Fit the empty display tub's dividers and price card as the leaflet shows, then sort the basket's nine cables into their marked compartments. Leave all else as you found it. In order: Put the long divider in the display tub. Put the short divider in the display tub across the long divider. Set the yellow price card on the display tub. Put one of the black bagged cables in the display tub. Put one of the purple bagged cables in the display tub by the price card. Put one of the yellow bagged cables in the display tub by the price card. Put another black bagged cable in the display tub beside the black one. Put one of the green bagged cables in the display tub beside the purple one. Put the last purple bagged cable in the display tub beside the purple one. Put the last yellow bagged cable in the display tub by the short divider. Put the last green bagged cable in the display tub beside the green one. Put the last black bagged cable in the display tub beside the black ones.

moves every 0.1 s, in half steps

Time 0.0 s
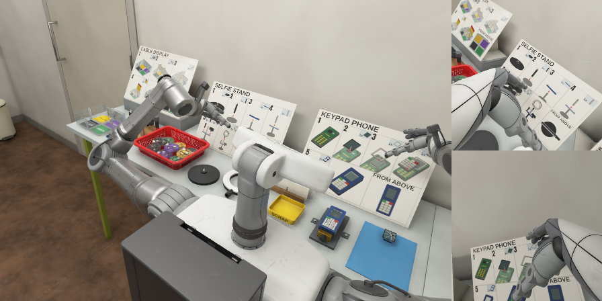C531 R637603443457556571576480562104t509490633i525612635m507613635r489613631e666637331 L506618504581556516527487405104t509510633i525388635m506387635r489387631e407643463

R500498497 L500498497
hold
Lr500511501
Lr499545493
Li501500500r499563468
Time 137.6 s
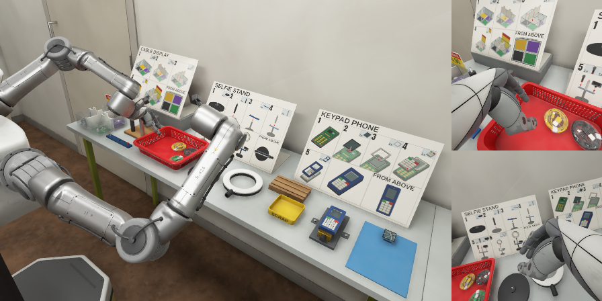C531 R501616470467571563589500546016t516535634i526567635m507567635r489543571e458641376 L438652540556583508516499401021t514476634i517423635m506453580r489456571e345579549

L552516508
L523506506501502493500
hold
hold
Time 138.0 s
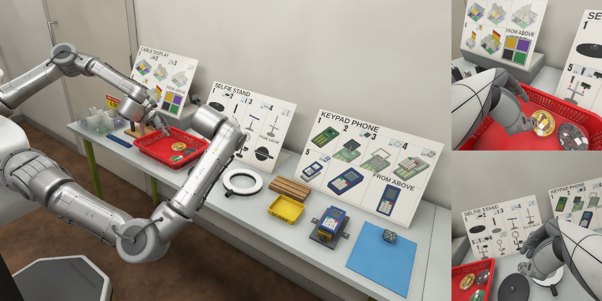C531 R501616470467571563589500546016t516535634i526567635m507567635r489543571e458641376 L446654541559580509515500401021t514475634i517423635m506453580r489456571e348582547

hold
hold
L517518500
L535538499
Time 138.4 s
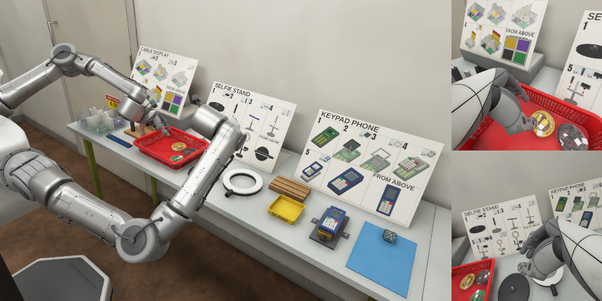C531 R500616470467571563589500546016t516535634i526567635m507567635r489543571e458641376 L447655541560580509514500401021t514475634i517423635m506453580r489456571e349583547

L548560498
L550570499
L533564499
L511548497
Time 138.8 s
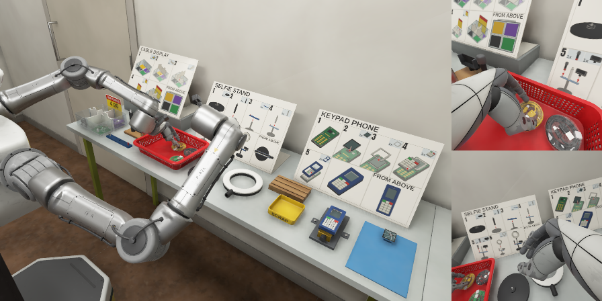C531 R501617470467571563589500546016t516535634i526567635m507567635r489543571e458641376 L456668541559580509514500401021t514475634i517423635m506453580r489456571e358595543

L497524500
L494508500
hold
Li499499500
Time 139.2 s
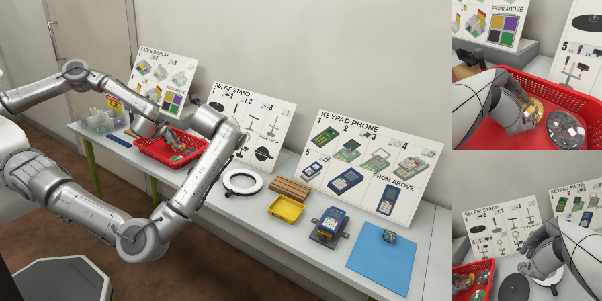C531 R500616470467571563589500546016t516535634i526567635m507567635r489543571e458641376 L456671541560580509514500401020t514475634i517424635m506453580r489456571e359596543

Lt500499500i499500500
Lt501496500i500504500
hold
Lt501497500i500505500
Lt501497500i500505500
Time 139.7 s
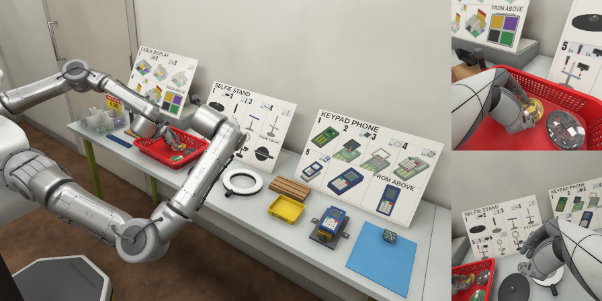C531 R500616470467571563589500546016t516535634i526567635m507567635r489543571e458641376 L456671541560580509514500401015t515471634i517426636m506453580r489456571e359597543

Li500505500
Lt501497501i500506500
Lt501496500i500506499
Lt501495500i500507500
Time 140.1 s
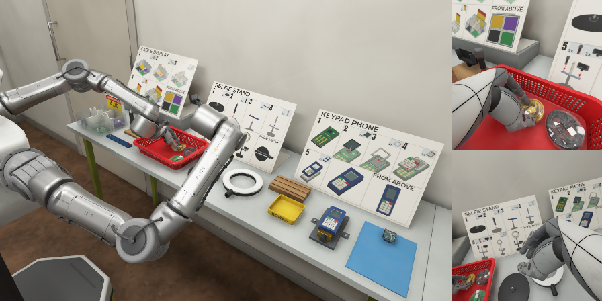C531 R500616470467571563589500546016t516535634i526567635m507567635r489543571e458641376 L456671541560580509514500401011t515469635i517431636m506453580r489456571e359596543

Lt501494500i500507500
Li501507500
Lt501494499i501509499
Lt501493499i501509499
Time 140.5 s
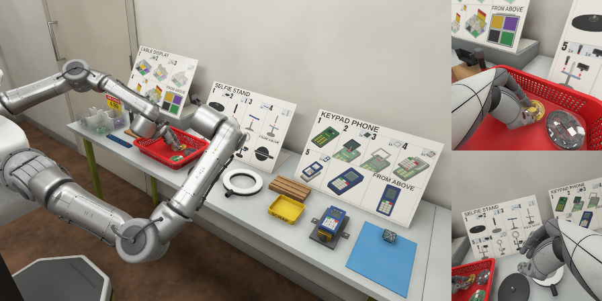C531 R500616470467571563589500546016t516535634i526567635m507567635r489543571e458641376 L456671541560580509514500401005t516466635i517437637m506453580r489456571e359596543

Lt501493499i501508499
Li501508498
Lt501494500i501508498
Lt501494500i501507498
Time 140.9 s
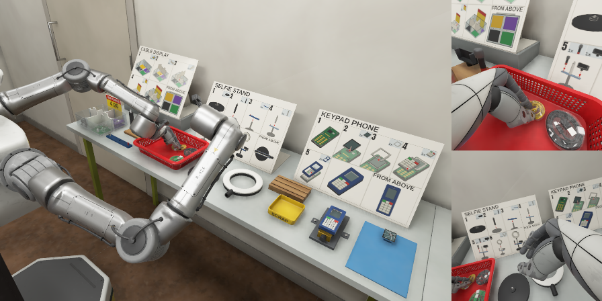C531 R500616470467571563589500546016t516535634i526567635m507567635r489543571e458641376 L456671541560580509514500401000t516463635i518443636m506453580r489456571e359596543

Lt501492498i501507498
L499502501t502484495i503514495m501500497r500500497
Lt503479492i504520491
Lt502479493m500500497r500500497
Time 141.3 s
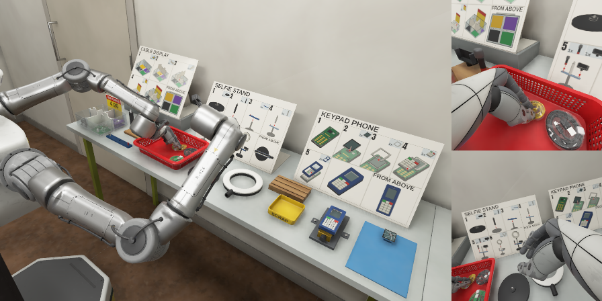C531 R500616470467571563589500546016t516535634i526567635m507567635r489543571e458641376 L457671541560580508514500401000t517461635i519444636m507453578r489456568e359597543

Lt502480493m500500497r500500497
L497500500t502480493i504520492m500500497r500500497
L497484500t502480493m500500497r500499497
L496462501t502480493m500500497r500499497
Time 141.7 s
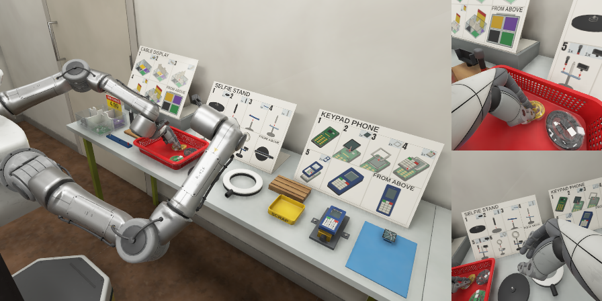C531 R501617470467571563589500546016t516535634i526567635m507567635r489543571e458641376 L456670541560580508514500401000t516461635i518445636m507453574r489456565e358596543

L482434501t502479493m500500497r500499497
L465420501t502480493m500500497r500499497
L450430501t502480493m500500497e465446512
L446452502t502480493m500500497r500499498
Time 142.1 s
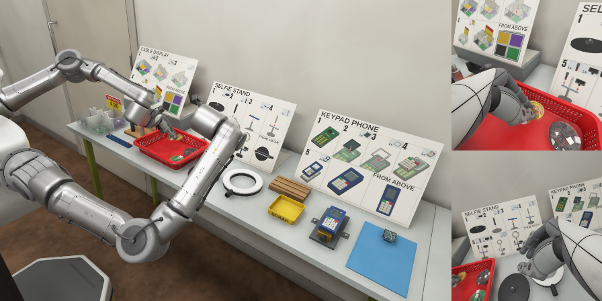C531 R500616470467571563589500546016t516535634i526567635m507567635r489543571e458641376 L451657541560580509514500401000t517461635i518444636m507453570r489454561e352586545

L462474501t502480493m500499498
Lt502480493
Lt502480493m500499499
Lt502480493
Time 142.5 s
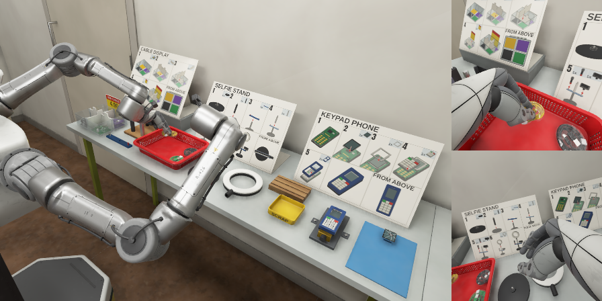C531 R500616470467571563589500546016t516535634i526567635m507567635r489543571e458641376 L446654541560580509514500401000t516461635i518445636m507452568r489454560e349582547

Lt502480493
Lt502480493
Lt502480493
Lt502480493
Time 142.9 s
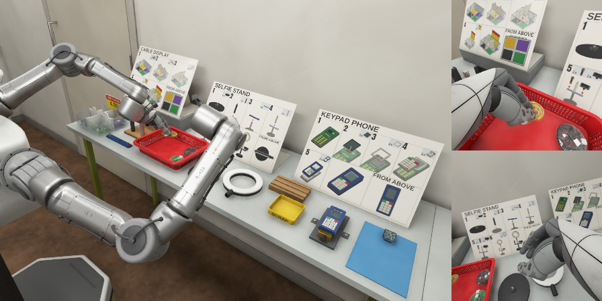C531 R500616470467571563589500546016t516535634i526567635m507567635r489543571e458641376 L446654541559580509514500401000t516462635i518445636m507451568r489454560e349582547

Lt502479493
Lt503479493
L479492498500498503500t503478492
L453484495499498504500t503477492i504519492
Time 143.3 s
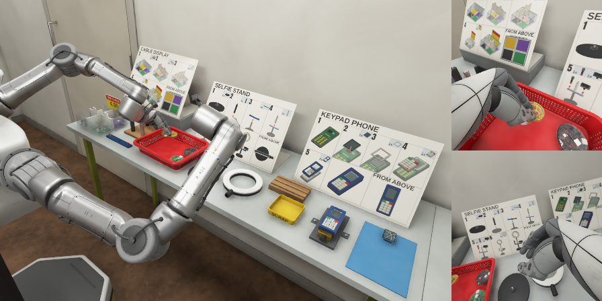C531 R501617470467571563589500546016t516535634i526567635m507567635r489543571e458641376 L445654541559580509515500401000t516462635i518446635m507451568r489454560e348582547

L427474491499498507500t503477492
L405468489499498507500t503478492
L394464489498498510500t503477492
L391466492497498511500t502481493
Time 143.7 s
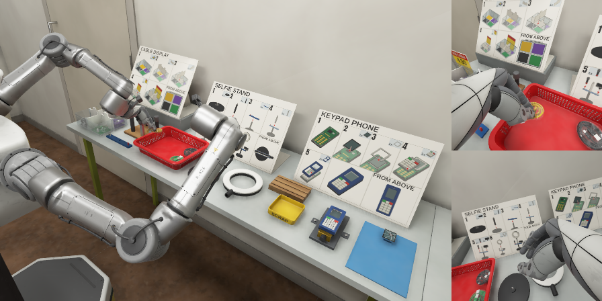C531 R500616470467571563589500546016t516535634i526567635m507567635r489543571e458641376 L428648539555583509516500401000t517459635i519450634m507451568r489454560e338573551

L392468502498498513500t502480493i503515493
L394474514497498514500t502480493
L394480531497498514500t502480493e420474533
L398486547497498514500t502479493e416482537
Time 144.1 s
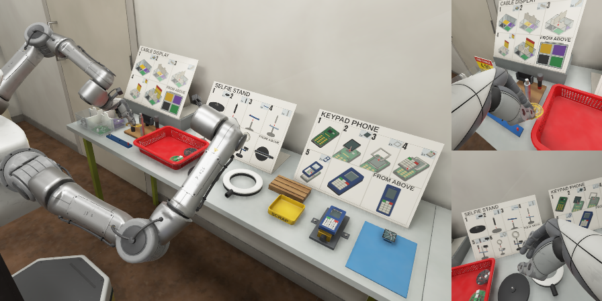C531 R501616470467570563589500546016t516535634i526567635m507567635r489543571e458642376 L406643542548587508517500401000t517460635i519449634m507451568r489454560e322566557

L403492558496496516500t502479493e413492540
L407496565497496517500t502479493
L410498568497498517500t502479492i503517492
L410498568497498517500t502479492
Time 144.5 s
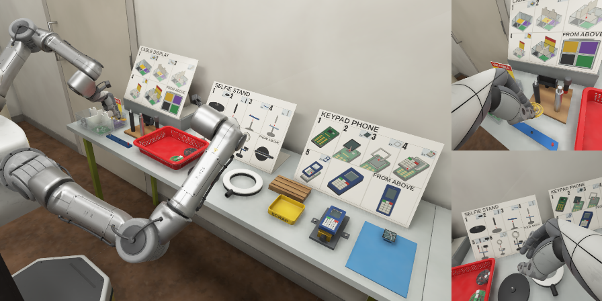C531 R501616470467571563589500546016t516535634i526567635m507567635r489543571e458642376 L387642555539592507518499402000t517459635i519449634m507451568r489454560e303565566

L414500573497496514500t502479492
L417500578497496514500t502479492e411514523
L426500584497496514500t502480493e416516517
L433500588500498514500t502480493e425520515
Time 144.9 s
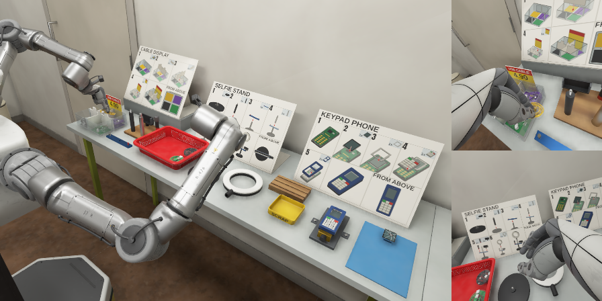C531 R500616470467571563589500546016t516535634i526567635m507567635r489543571e458642376 L370643571530595505521499402000t517459635i519449634m507451568r489454560e283568571

L441502594498498513500t502480493e435524516
L445504598498498513500t502479492e443524514
L445504598498496513500t502479492
L447504597498496513500t502479492
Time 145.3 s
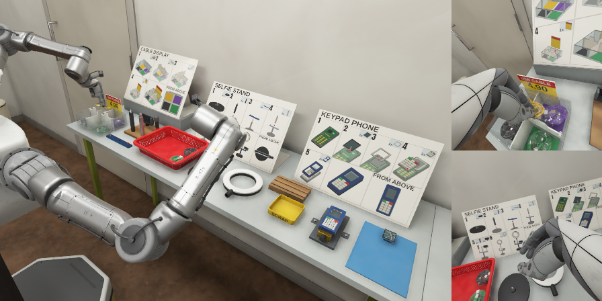C531 R500616470467571563589500546016t516535634i526567635m507567635r489543571e458642376 L359644588521598504522499402000t517459635i519449634m507451568r489454560e270573574

L452520589500498511500t502479492
L460548573500498508500t502480493
L473568546500498506500t502480493
L486578520t502480492
